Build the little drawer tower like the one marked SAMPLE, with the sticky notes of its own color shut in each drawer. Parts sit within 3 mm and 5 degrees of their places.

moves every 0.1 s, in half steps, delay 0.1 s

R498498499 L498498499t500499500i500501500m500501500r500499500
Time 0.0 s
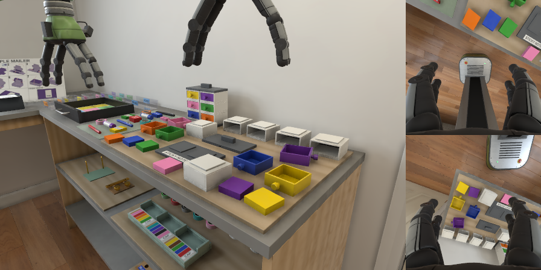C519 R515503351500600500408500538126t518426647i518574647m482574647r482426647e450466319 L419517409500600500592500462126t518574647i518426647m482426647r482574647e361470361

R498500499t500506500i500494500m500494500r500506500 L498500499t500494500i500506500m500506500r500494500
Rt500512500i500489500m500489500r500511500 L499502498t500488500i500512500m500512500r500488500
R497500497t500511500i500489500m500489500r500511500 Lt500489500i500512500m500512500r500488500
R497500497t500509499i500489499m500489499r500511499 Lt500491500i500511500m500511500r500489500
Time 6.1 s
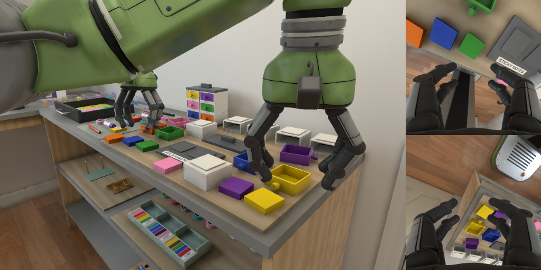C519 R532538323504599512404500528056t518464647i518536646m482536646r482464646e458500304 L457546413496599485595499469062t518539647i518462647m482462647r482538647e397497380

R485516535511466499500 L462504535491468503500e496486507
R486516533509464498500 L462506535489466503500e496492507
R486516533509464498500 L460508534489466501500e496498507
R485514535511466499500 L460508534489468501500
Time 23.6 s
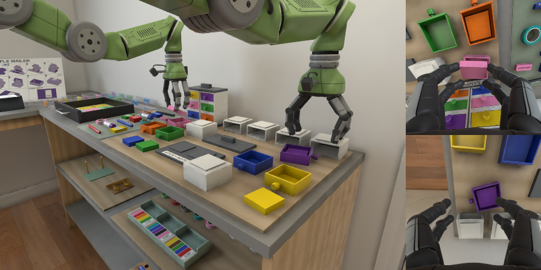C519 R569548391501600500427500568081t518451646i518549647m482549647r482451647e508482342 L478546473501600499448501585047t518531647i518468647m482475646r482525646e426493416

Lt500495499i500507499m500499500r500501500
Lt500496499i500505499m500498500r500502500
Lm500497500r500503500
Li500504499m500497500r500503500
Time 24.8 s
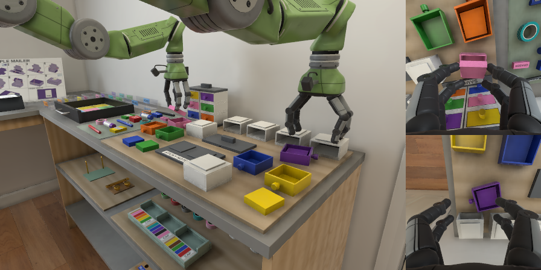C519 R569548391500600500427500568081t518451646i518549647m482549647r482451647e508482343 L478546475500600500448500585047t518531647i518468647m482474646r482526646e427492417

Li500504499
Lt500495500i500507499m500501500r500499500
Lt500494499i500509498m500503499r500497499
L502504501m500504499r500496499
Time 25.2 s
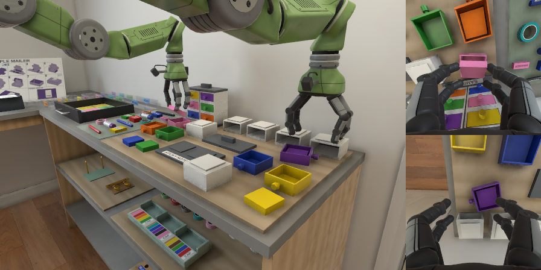C519 R569548391500600500427500568081t518451646i518549647m482549647r482451647e508482343 L478546475500600500448500585047t518531647i518468647m482473646r482527646e427492417

L508518502m500502500r500498500
L511530505t500495499i500507499m500500501r500500501
L511536505500500500500t500496499i500506499m500498501r500502501
L507534504t500498500i500503500m500499500r500501500
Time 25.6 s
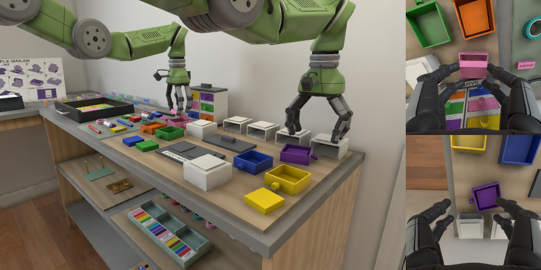C519 R569548391500600500427500568081t518451646i518549647m482549647r482451647e508482343 L480551476500600500448500585047t518531647i518468647m482475646r482525646e428492418

L504526501t500499500i500501500m500501499r500499499
L502512501t500501500i500499500m500500499r500500499
Lt500502500i500498500m500499500r500501500
Lt500502500i500498500m500497500r500503500
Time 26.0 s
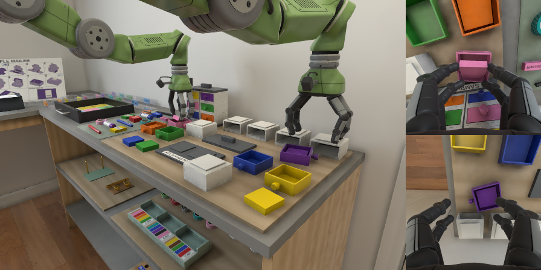C519 R569548391500600500427500568081t518451646i518549647m482549647r482451647e508482342 L481556477500600500448500585050t518532647i518467647m482475645r482525645e429491419

Lt500503500i500497500m500496500r500504500
Lt500504500i500496500m500491501r500509501
L499500498t500503500i500498500m500492501r500508501
Lm500493501r500507501
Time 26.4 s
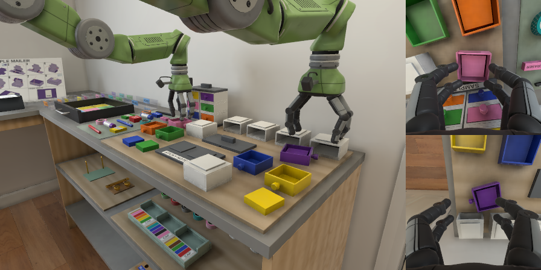C519 R569548391500600500427500568081t518451646i518549647m482549647r482451647e508482342 L481557477500600500448500585057t518536647i518463647m482468646r482532646e429491419

hold
hold
hold
R502490501 L498484499m500499500r500501500
R508482507503500497500 L496468499
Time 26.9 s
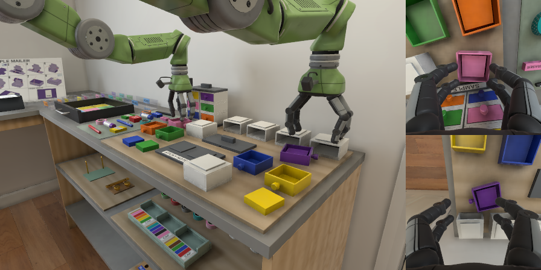C519 R569548391500600500427500568081t518451646i518549647m482549647r482451647e508482342 L481557476500600500448500585058t518537647i518463647m482464646r482536646e429492419

R525478520509500492500 L495456494501504498500
R539478531512500489500 L494452486501510498500
R546482535514500488500 L490462476501518496500
R544490534515500486500 L487480467502526494500
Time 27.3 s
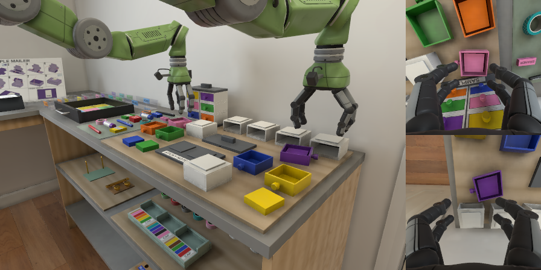C519 R576544396506600507427500568081t518451646i518549647m482549647r482451647e511478345 L481547475502600501452500588058t518537647i518463647m482464646r482536646e427492416

R530494524512500489500 L484490462502530492500
R517494513507500492500 L483490459503534490500
R507496504 L482490457503534490500
L482490457503534490500
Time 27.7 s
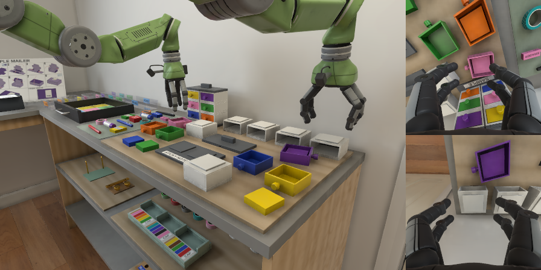C519 R583543401513598513427500568082t518451646i518549647m482549647r482451647e513477346 L478545467508600502475500597058t518537647i518463647m482464646r482536646e420498408

L483492459501534490500
R496500499 L485492460499534489500
L485492460498534491500
L483494459498536491500
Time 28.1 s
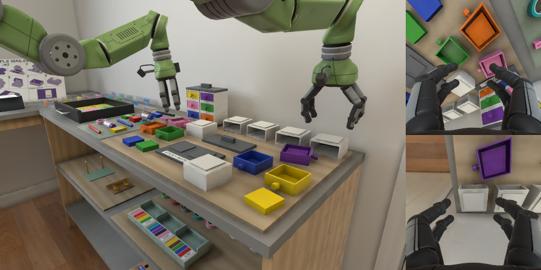C519 R583543401513598513427501568082t518451646i518549647m482549647r482451647e513477346 L475543457517599500500500600058t518537647i518463647m482464646r482536646e413502401

L483496459499534489500
L483496459497534489500
L483498459497534491500
L483500459497534491500
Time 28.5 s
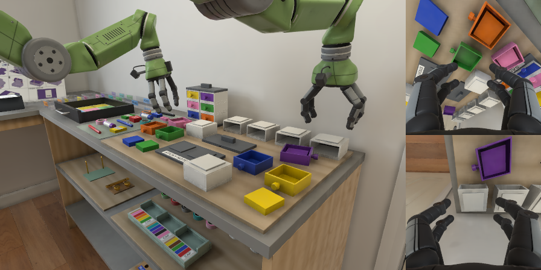C519 R583543401513598513427501568082t518451646i518549647m482549647r482451647e513477346 L472542450523597495524500597058t518537647i518463647m482464646r482536646e409503397

L485500460495534490500
L484500462494534492500
L485500460494534492500
L485500460494534492500
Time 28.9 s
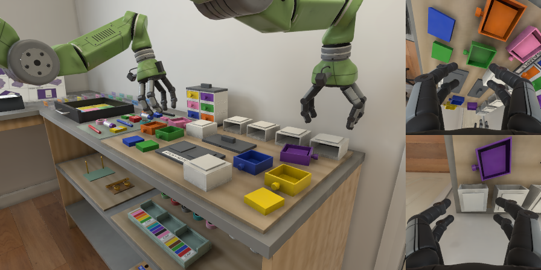C519 R583543401513598513427501568082t518451646i518549647m482549647r482451647e513477346 L469542440527595484551500586058t518537647i518463647m482464646r482536646e404504392

L485500460494534492500
L484500462492534491500
L486502464492532493500
L488502471493526494500
